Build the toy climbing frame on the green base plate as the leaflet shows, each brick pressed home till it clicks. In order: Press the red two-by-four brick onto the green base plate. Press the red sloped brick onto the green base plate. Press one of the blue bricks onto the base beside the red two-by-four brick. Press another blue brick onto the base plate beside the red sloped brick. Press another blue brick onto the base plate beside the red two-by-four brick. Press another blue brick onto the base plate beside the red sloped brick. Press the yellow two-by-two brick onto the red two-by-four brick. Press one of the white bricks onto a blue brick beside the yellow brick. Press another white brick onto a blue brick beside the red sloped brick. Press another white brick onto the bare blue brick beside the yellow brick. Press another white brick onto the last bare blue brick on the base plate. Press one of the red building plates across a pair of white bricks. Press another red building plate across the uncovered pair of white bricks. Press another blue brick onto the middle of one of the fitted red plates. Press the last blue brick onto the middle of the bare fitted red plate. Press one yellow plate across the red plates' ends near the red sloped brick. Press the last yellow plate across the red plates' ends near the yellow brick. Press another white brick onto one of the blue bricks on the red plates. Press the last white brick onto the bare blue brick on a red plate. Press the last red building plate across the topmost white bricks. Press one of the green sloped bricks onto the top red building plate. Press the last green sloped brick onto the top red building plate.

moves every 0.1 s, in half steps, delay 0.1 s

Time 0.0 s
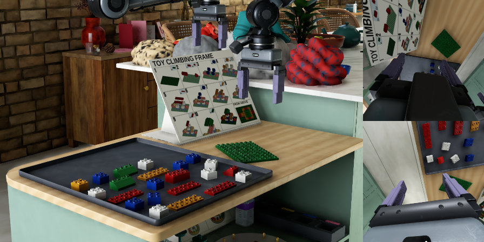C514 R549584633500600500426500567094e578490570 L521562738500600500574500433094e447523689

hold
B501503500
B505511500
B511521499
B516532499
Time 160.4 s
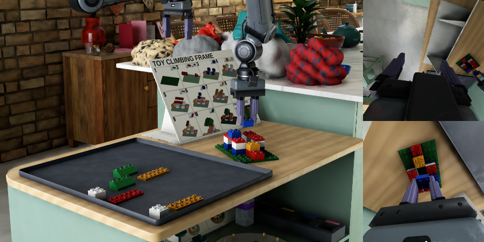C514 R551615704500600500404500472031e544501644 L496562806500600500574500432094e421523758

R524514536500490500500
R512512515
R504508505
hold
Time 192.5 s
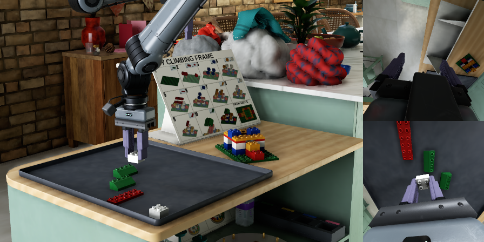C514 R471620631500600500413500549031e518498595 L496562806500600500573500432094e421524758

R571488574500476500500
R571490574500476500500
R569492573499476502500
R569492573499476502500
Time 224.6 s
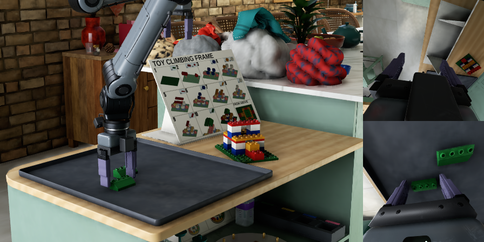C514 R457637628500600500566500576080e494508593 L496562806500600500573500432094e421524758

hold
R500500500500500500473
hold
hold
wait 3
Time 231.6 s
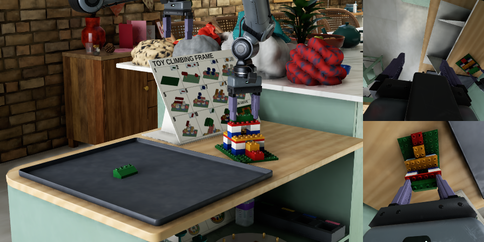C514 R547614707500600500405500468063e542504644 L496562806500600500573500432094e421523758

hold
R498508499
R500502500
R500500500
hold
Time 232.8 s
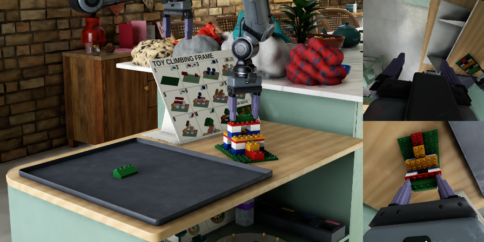C514 R547614707500600500405500468078e542504644 L496562806500600500573500432094e421523758

hold
hold
R500492500
R500476500
R483470486500496500500
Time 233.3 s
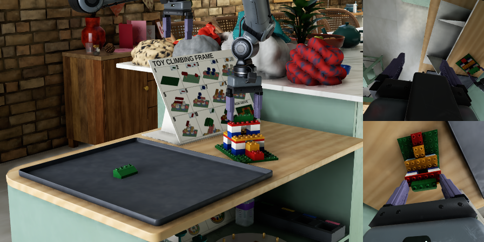C514 R547612707500600500405500468080e542503643 L496562806500600500573500432094e421523758

R451474465500492500500
R424486449500488500500
R414494445500486500500
R413500444500486500500
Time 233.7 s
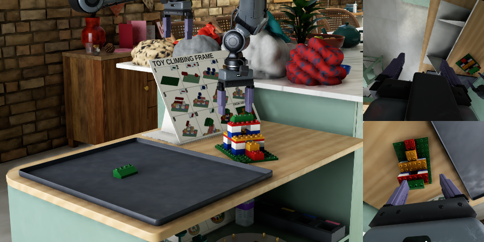C514 R535608698500600500408500462080e542500632 L496562806500600500573500432094e421523758

R413506444500486500500e492492461
R414510442500484500500
R415510443500484500500
R413512444499486502500
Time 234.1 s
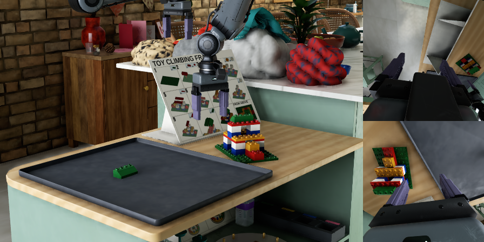C514 R515609685501600500413501451080e539500623 L496562806500600500574500432094e421523758

R414514445499486502500
R414516445500486500500
R414518442502486501500
R414520442502484501500
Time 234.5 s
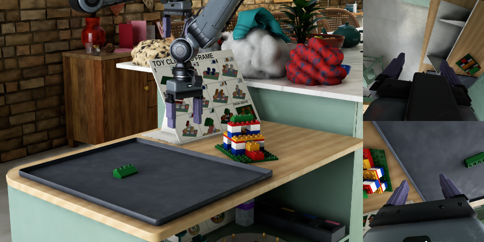C514 R498611674500600500418500443080e536501618 L496562806500600500573500432094e421523758

R417522444500484500500
R416524446500486500500e479520498
R416528446500486500500
R420536446500486500500
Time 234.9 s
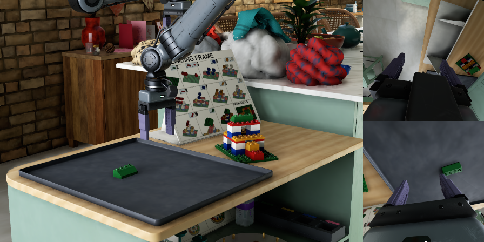C514 R479616662500600500425500434080e531504615 L496562806500600500573500432094e421523758

R424544449500486500500
R438546460500488500500
R459546475503490499500
R479538488503494499500
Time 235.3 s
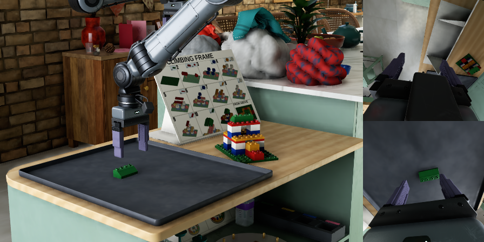C514 R463626650500600499433499426080e523512617 L496562806500600500573500432094e421523758

R492520494
hold
R503500499
hold
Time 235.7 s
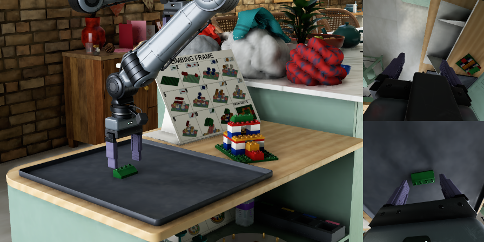C514 R460631649500600501435501424080e520515619 L496562806500600500573500432094e421523758

hold
hold
hold
R500506500
R502514501
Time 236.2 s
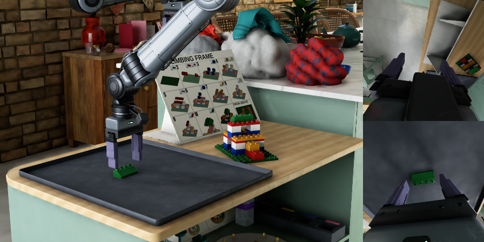C514 R460631649500600500435501424080e519515619 L496562806500600500573500432094e421523758

R499522502
R499524502
R499518502
R500512500
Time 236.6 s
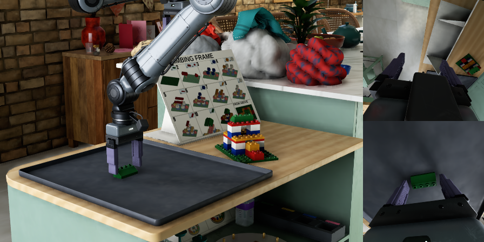C514 R460636649500600501434501424080e518517620 L496562806500600500573500432094e421523758

hold
hold
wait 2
R500500500499500502473
hold
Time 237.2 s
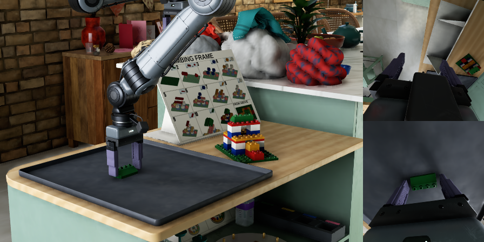C514 R460637649500600500435500424080e517517621 L496562806500600500573500432094e421523758

hold
hold
hold
hold
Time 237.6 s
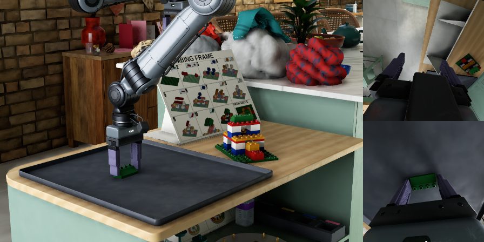C514 R460637649499600500435500424063e517517621 L496562806500600500573500432094e421523758

hold
hold
R500492500
R500476500
R511456505501504498500e526478491
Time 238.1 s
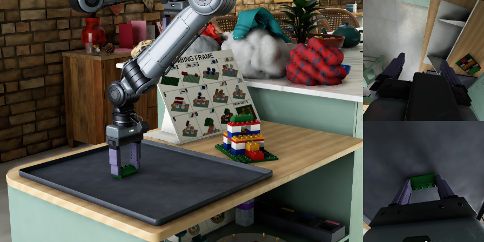C514 R460635649499600500434500424063e518516620 L496562806500600500573500432094e421523758

R530436516499508497500e540464484
R554432531500510500500e546456478
R570444543500514500500e543454479
R582454550500516500500e539458485
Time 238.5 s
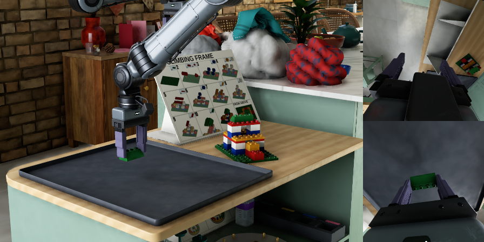C514 R468622654500600500430500429063e527507616 L496562806500600500574500432094e421523758

R585462553500514500500
R590468553500514500500
R590472553499516502500
R590476553499516502500
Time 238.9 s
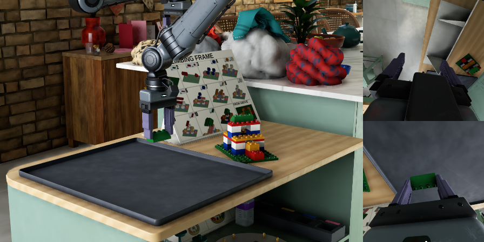C514 R488614666500600500422500438063e534500615 L496562806500600500573500432094e421524758

R590478553500514500500
R588480552500514500500
R590482553498516499500e523492530
R588482555498516499500e523494535
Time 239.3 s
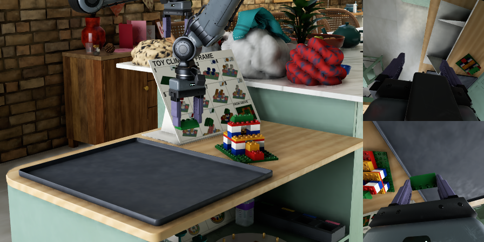C514 R505609676500600500416500446063e537498618 L496562806500600500573500432094e421524758

R588484555500514500500e518496534
R590486553500514500500e517498536
R591488554500514500500
R590490556500514500500
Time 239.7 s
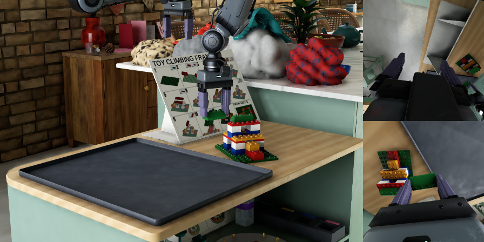C514 R525606688500600500410500456063e542497625 L496562806500600500574500432094e421524758

R587494554500514500500
R574500545500512500500
R554508531499508497500
R529514517501506498500
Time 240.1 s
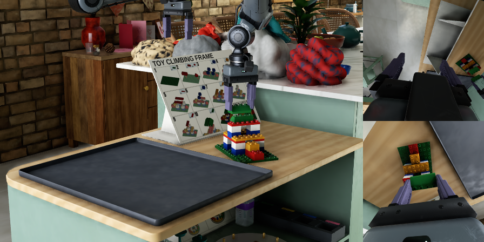C514 R544604700499600500406499466063e544498635 L496562806500600500574500432094e421524758

R510512507500502500500
R503506499
hold
hold
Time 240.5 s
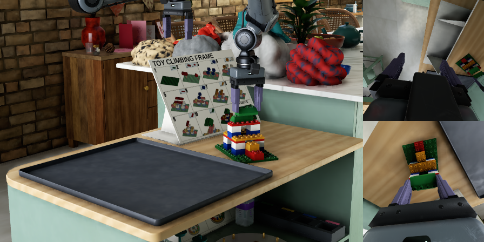C514 R548607702500600500405500468063e544499638 L496562806500600500573500432094e421524758

hold
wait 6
R500508500
R500516500
R497520501
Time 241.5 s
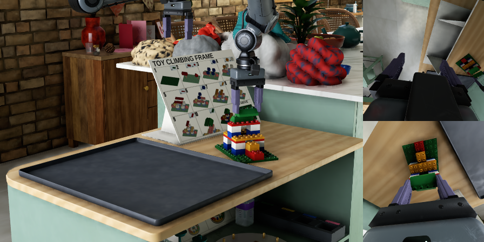C514 R548608702500600500405500468063e544500638 L496562806500600500573500432094e421524758

R499520502
R501516503
R500512500
R500508500
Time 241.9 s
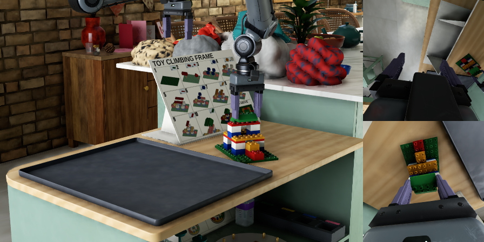C514 R548612702500600500405500468063e543502640 L496562806500600500573500432094e421524758

R500506500
R500506500
R500506500
R500506500
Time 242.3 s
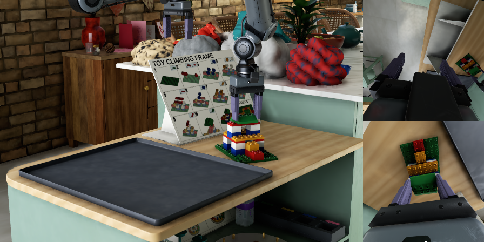C514 R548613702500600500405500468063e542502640 L496562806500600500573500432094e421524758

hold
R500504500
R500502500
hold
hold
R500502500501500498511
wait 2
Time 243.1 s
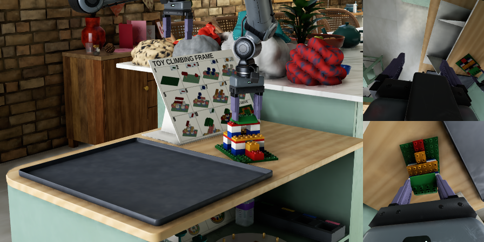C514 R548613702500600500405500468063e542502640 L496562806500600500573500432094e421524758

hold
hold
hold
R501494498
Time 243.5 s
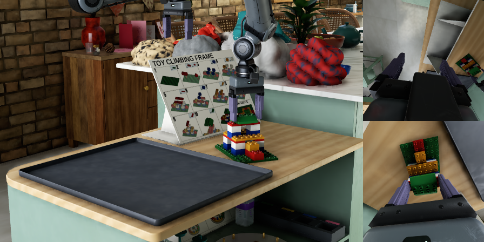C514 R548613702500600500405500468074e542502640 L496562806500600500574500432094e421524758

R500486500
R500480500
R500480500
R500484500
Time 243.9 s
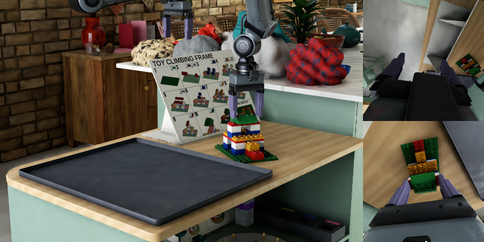C514 R548610702501600500405501468074e543501638 L496562806500600500573500432094e421524758

hold
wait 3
R500500500500500500460
R500500500500500500460
R500500500500500500460
